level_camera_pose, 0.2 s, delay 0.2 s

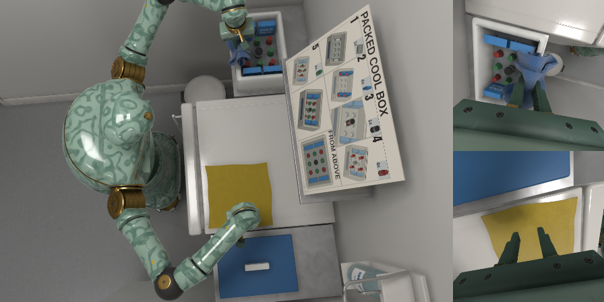R 55 1187 4, 0 100 0, -100 0 -9, 35. L 49 1046 614, 14 99 2, -99 14 -9, 17. Base. Camera 1277, 0 98 21, 100 0 0
R514797251500600500400500491035 L512762403514599502401514491017 B500500500

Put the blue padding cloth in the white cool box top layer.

L520767416516599502402516491009
